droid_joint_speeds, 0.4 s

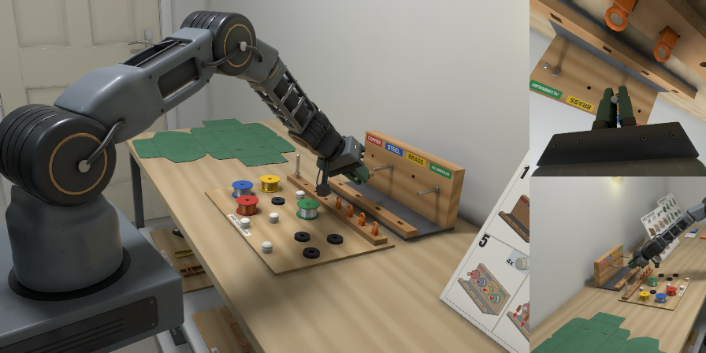R joints -16 62 70 -82 22 58, 742 120 898, 73 -18 -66, -27 81 -52, 8. Torso joints 541. Base. Camera -59 -633 1314, 53 76 -37, 82 -57 2

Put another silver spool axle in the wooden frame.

[0.09, 0.02, -0.02, -0.18, -0.02, 0.83, 1.00, 0.000, 0.000, 0.000, 0.000]
